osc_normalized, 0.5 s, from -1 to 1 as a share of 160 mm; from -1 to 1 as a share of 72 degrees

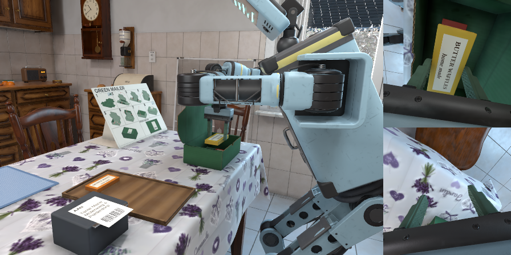R 423 -433 151, -1 -1 -100, -86 -52 1, 75. L 353 -106 98, 0 0 -100, 97 -24 0, 57. Base. Camera 246 968 394, 19 -95 -24, -98 -21 3

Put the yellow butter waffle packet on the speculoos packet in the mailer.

[0.000, 0.000, 0.000, 0.000, 0.000, 0.000, -0.37, 0.000, 0.000, -0.355, 0.000, 0.000, 0.000, 0.00, 0.000, 0.000, 0.000]
